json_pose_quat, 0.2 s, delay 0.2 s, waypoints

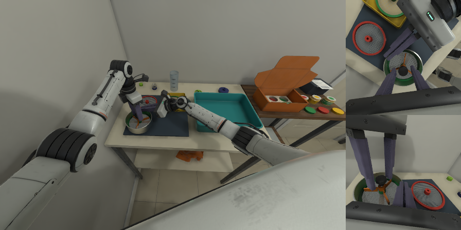R 653 -15 62, 52 75 -41, 82 -57 0, 3. L 593 21 83, 0 0 -100, -92 -40 0, 50. Camera 144 -25 553, 62 -21 -75, -32 -95 0
{"right": {"position": [0.653, -0.015, 0.062], "rotation": [0.251, -0.743, -0.389, -0.483], "gripper": 0.003}, "left": {"position": [0.593, 0.021, 0.083], "rotation": [0.001, 0.835, -0.550, 0.000], "gripper": 0.050}}

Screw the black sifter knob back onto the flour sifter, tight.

{"right": {"rotation": [0.250, -0.747, -0.389, -0.478], "gripper": 0.000}, "left": {"rotation": [0.002, 0.897, -0.441, 0.000], "gripper": 0.010}}
